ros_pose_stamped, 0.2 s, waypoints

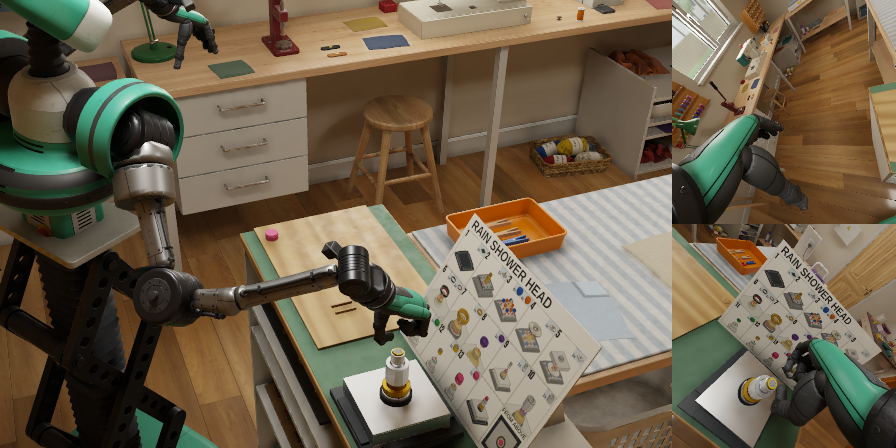R 124 -713 191, -1 -1 -100, 93 -37 -1, 11, tips 18 28 107, 18 65 108, 7 44 74, -10 41 64, -21 39 59. L 453 88 404, 0 0 -100, -100 0 0, 96, tips 15 12 123, 21 -106 124, 4 -106 125, -13 -107 122, -28 -104 102. Base. Camera -844 -1313 1189, 66 50 -56, 61 -80 0
right_pose: {position: {x: 0.1237, y: -0.7129, z: 0.1913}, orientation: {x: 0.829, y: 0.559, z: -0.009, w: 0.002}}
right_gripper: {position: 0.0114}
right_thumb: {thumb_x: 0.0176, thumb_y: 0.0283, thumb_z: 0.1065}
right_index: {index_x: 0.0180, index_y: 0.0655, index_z: 0.1082}
right_middle: {middle_x: 0.0066, middle_y: 0.0439, middle_z: 0.0740}
right_ring: {ring_x: -0.0099, ring_y: 0.0413, ring_z: 0.0644}
right_little: {little_x: -0.0213, little_y: 0.0390, little_z: 0.0586}
left_pose: {position: {x: 0.4532, y: 0.0883, z: 0.4044}, orientation: {x: -0.707, y: 0.707, z: 0.001, w: 0.000}}
left_gripper: {position: 0.0960}
left_thumb: {thumb_x: 0.0151, thumb_y: 0.0120, thumb_z: 0.1231}
left_index: {index_x: 0.0211, index_y: -0.1057, index_z: 0.1242}
left_middle: {middle_x: 0.0040, middle_y: -0.1062, middle_z: 0.1253}
left_ring: {ring_x: -0.0125, ring_y: -0.1069, ring_z: 0.1216}
left_little: {little_x: -0.0281, little_y: -0.1044, little_z: 0.1022}
base: {forward: 0.0000, left: 0.0000, turn_left: 0.000}

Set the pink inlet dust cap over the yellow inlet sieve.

right_pose: {position: {x: 0.1239, y: -0.7131, z: 0.1912}, orientation: {x: 0.829, y: 0.559, z: -0.009, w: 0.002}}
right_gripper: {position: 0.0124}
right_thumb: {thumb_x: 0.0176, thumb_y: 0.0269, thumb_z: 0.1085}
right_index: {index_x: 0.0170, index_y: 0.0675, index_z: 0.1107}
right_middle: {middle_x: 0.0061, middle_y: 0.0435, middle_z: 0.0761}
right_ring: {ring_x: -0.0099, ring_y: 0.0404, ring_z: 0.0654}
right_little: {little_x: -0.0209, little_y: 0.0391, little_z: 0.0586}
